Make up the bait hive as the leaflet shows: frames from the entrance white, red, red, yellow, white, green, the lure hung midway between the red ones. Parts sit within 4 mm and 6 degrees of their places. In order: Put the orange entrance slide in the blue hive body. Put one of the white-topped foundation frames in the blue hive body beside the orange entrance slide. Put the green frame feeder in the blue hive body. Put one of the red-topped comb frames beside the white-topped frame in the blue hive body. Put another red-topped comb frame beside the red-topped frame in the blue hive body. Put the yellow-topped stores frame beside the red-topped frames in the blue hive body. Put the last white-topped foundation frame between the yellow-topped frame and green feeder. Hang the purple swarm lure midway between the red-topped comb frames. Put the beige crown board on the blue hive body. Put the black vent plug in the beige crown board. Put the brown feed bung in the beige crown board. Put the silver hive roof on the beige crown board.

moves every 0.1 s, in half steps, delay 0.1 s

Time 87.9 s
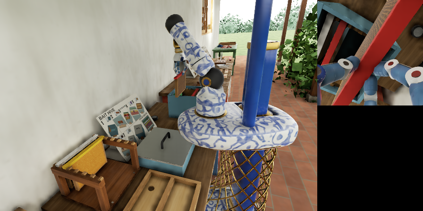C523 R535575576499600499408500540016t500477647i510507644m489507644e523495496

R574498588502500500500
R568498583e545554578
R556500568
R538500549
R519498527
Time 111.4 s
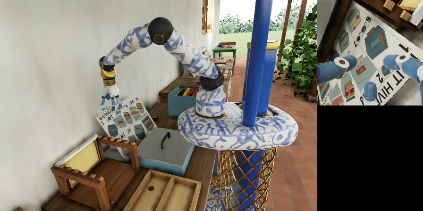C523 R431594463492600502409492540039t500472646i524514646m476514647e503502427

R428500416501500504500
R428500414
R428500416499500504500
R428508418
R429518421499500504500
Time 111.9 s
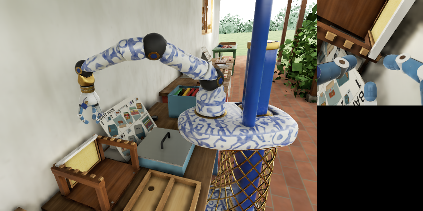C523 R412594439491599504409490540039t500472646i524514646m476514647e495516421

R439538428499498504500
R452566446
R470574468
R484566486
R494544497
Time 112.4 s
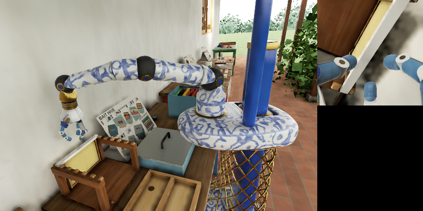C523 R398607423490599504409489540039t500472646i524514646m476514647e485535422

R498520502
R498504502500500502500
hold
hold
hold
R498512514
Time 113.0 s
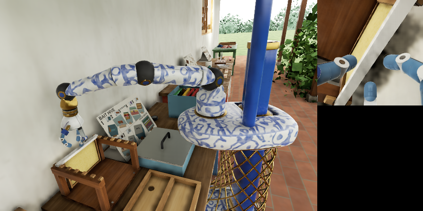C523 R397613422489599504409488540039t500472646i524514646m476514647e484538422

R497526524
R495534522
R496532514
R497530508e496522499
R498526504
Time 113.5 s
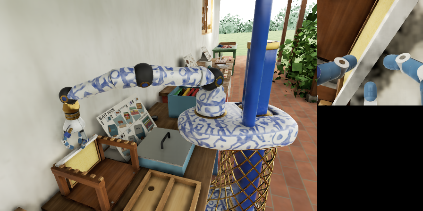C523 R396619426489599504409488540039t500472646i524514646m476514647e483541424

R498516500
hold
hold
Rt500502500i498499500m503498500
Rt500507500i494496500m507495500
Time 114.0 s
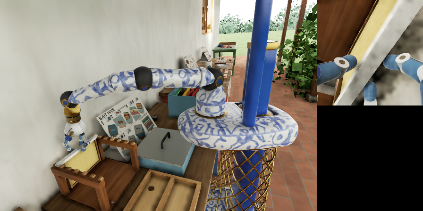C523 R396622426489599504409488540039t500472646i524514646m476514647e482544424

Rt500511501i490494501m511494500
Rt500511500i490494500m509495499
Rt500498500i495497500m505497500
Rt500505498i498498499m502497499
Rt500509496i494495496m507494496
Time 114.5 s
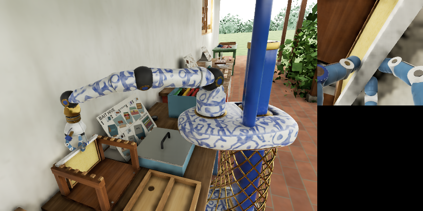C523 R396622426489599504409488540024t500476648i515510647m485510647e482543423

Rt500515495i489492493m511492493
Rt500516494i487491492m513491492
hold
Ri494492496m506492496
Ri497492498m504492497
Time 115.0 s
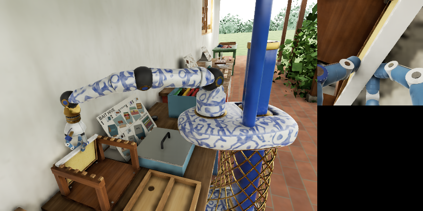C523 R396622426489599504409488540014t500478648i508508643m493508644e482544424

hold
R500498502
R500484502t500516493m503491496
R500466500i497491497m503491497
R511442495
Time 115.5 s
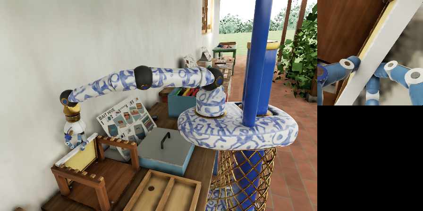C523 R396620427488599504409488540014t500478648i508508644m493508644e483543424

R526424489m502490497
R543410481
R556406475i498490497m502490497
R562404474i494493495m506493495e559422461
R562406472
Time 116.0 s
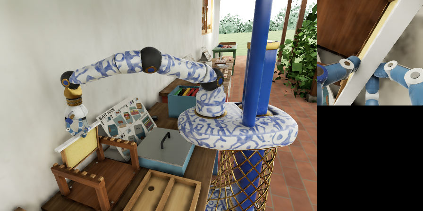C523 R406599422488599503409487540014t500477648i508508644m493508644e491525417

R558410473
R553416477
R540430487
R526448503
R527472530
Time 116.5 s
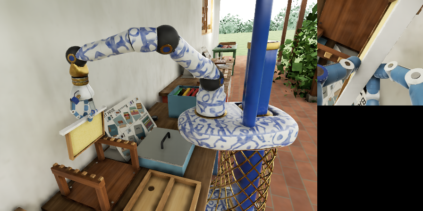C523 R419578417488599503409488539013t500478648i507509644m493509644e506509412

R535490555500500498500
R551496577e530462514
R557498592501500496500
R562498597
R564498599
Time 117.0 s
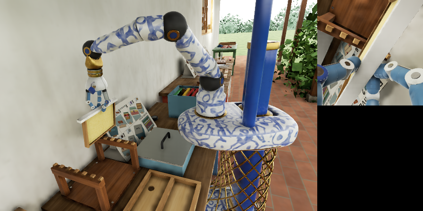C523 R430576435489599503409489539013t500478648i507509644m493509643e514499416

R564498599500500498500
R562500599501500496500e524466537
R562500599e520472537
R562498597501500496500e519474539
R564498597e519476543
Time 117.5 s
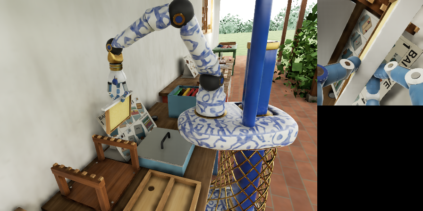C523 R447576461490600502408490539013t500478648i507508644m493509643e522488427

R562498599e517478544
R562498599501502496500e513482544
R562498599e509486541
R562500597e507488541
R564500597500500498500e505492541
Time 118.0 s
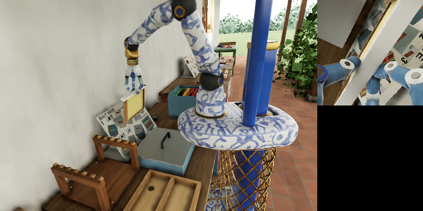C523 R463576488492600502409492540013t500478648i507508644m493509643e526482439

R562498597501500496500
R562498597
R562498597500500498500
R562500597500500498500
R562500597501500496500
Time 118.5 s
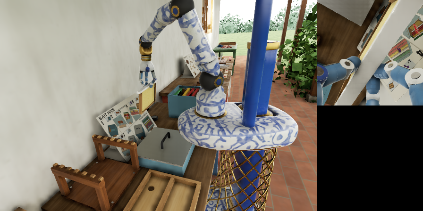C523 R480575514493600501408493539013t500478648i507508644m493509643e527481450

R561500594e470514545
R562498597500500498500e469516551
R562498597500500498500e473518557
R562500597e476522563
R563500595500502498500
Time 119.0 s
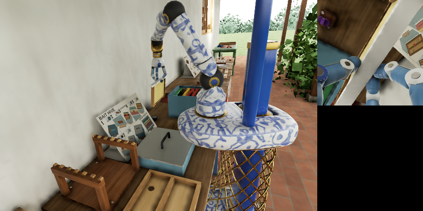C523 R496575540495600500408495539013t500478648i507508644m493509643e520484464

R563500595
R562500597502500498500
R562500597i495492496m505491496
R563498595500500498500
R563498595e505546585
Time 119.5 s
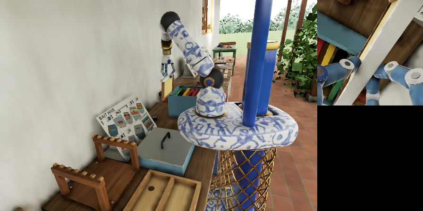C523 R512576566496600500408497540013t500478648i507508644m493508643e517492485

R562500597500500498500
R560500596
R560500596502500498500
R559500594
R557500592
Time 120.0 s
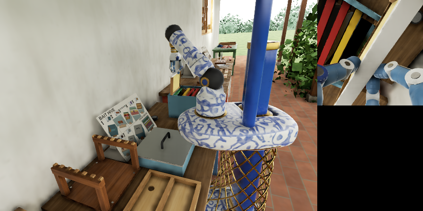C523 R529575592498600499408499539013t500478648i507508644m493508644e522506509

R547500574502502500500
R533500555
R515500528502500500500
R503500508
hold
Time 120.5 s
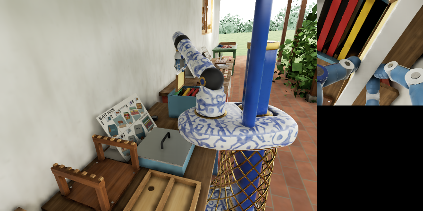C523 R538576606499600499408499540013t500478648i507508644m493508644e535520526

hold
R500514502499500494500
R502534502495500489500
R499556504495500491500
R500568502497500496500
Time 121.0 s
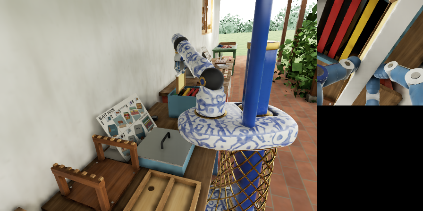C523 R538581607503600497408504540013t500478648i507508644m493508644e535522527

R500584500e475526503
R500594500e473530503
R500598500
R502592500
R502576498
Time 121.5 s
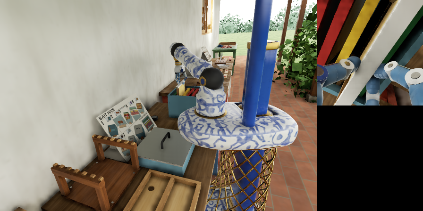C523 R538605607504600496408506540013t500478648i507508644m493508644e530531529

R500558498
R498544498
R498536500
R500530502
R502528500t500512495i497494497m504494497
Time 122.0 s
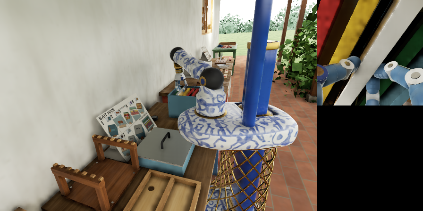C523 R538619607505600496408506540013t500478648i507508644m493508644e529537531

R500516500t500504499i499498499m501498499
Rt500499500i501500500m499500500
Rt500499500i501500500m499500500
Rt500498499i502501500m498501500
Rt500498499i502501500m497501500
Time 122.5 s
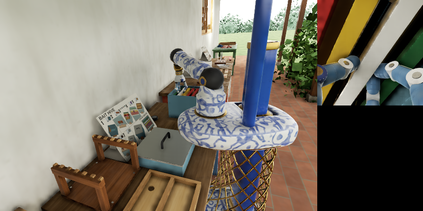C523 R538622607505600496408506540016t500476648i508509644m493509644e529539531

Rt500495500i508503501m491504501
Rt500494499i513504502m486505502
Ri515504503m484505503
Rt500494500i514505503m485505503
Ri511505502m488505503
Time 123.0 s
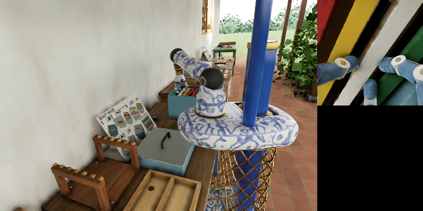C523 R538621607504600496408506540032t500474645i520511645m480511645e529538531

Ri509505502m491505503
Rt500494502
Rt500493502i504505502m496506502
R500504500i502505502
Rt500492503i501505502m498506502
Ri500505502m499506502
Rt500491503i499506501m500506501
R500492500i498506501m501507501
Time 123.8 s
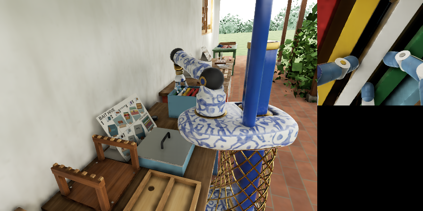C523 R538621607504600496408505540040t500475646i527512648m473512647e529538531

R498474500t500495502i496504500m503505500
R498448500t500500501i494499498m506500498
R500430498t500509497i490494496m510494496
R501436490500504500500t500513496i487491494m514490494
R499458480500506500500t500501500i501500501m499499501e482468480
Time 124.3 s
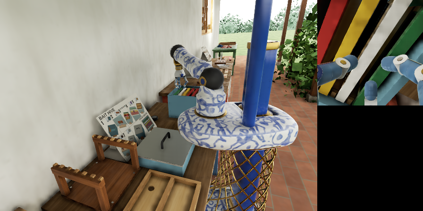C523 R538610607504600497409505540030t500476646i519512645m481512645e529533530

R496478453500508500500e462454463
R496492423500512500500e451436443
R494496401502514500500i503501501e450426431
R494498388500516500500e455428424
R494500384500516500500e463432423
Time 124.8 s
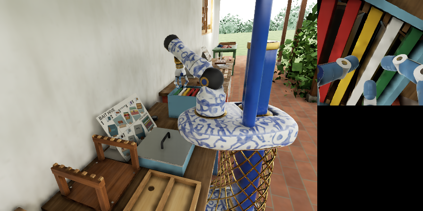C523 R537606589503600498413504549034t500475647i521512647m479512647e520518518

R494500384500516500500e473438424
R492502384498516502500e480444423
R492506384498518502500
R494520388500518500500
R495538393500520500500
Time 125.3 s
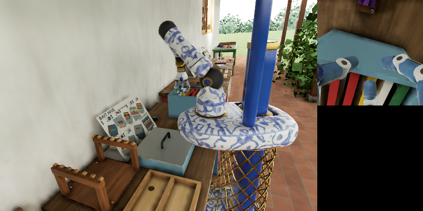C523 R536607558501600499422501562034t500475647i521512647m478512647e514501497

R496560407498522502500
R495578425498522502500e484512498
R497592445500520502500e481530524
R499598462500518500500
R501586480500514500500
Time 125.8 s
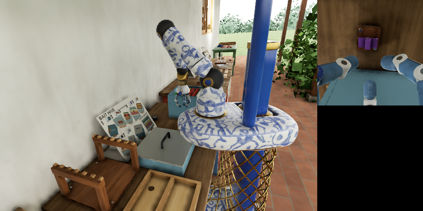C523 R535626538499600499435500576034t500475647i521512647m478512647e511500492

R501566492500510502500
R501536496502506502500
R500512498
hold
hold
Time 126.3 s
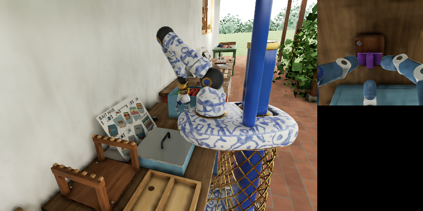C523 R535638536499600500440500580034t500475647i521512647m478512647e510507501

hold
R505514511
R510530517500502500500
R508534517
R503530508
R502528502500500500500
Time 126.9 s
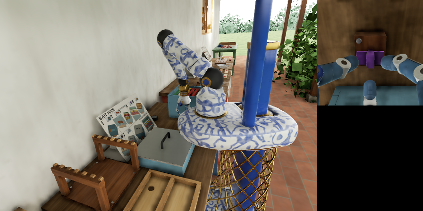C523 R536643539499600499441500581034t500475647i521512647m478512647e511512506

R502526500
R500516500e495514507
hold
hold
Rt500503500i497499500m503498500
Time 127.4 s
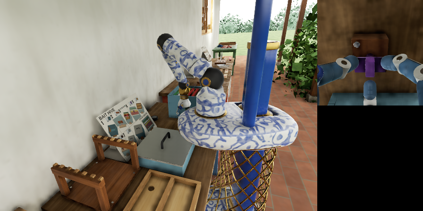C523 R536649539499600499441500581034t500475647i521512647m478512647e510516509

Rt500509500i492496500m508496500
Rt500512500i489494500m511494500
Rt500505499i497498499m504498499
Rt500502499i497498498m504498498
Rt500502499i497498498m503498498
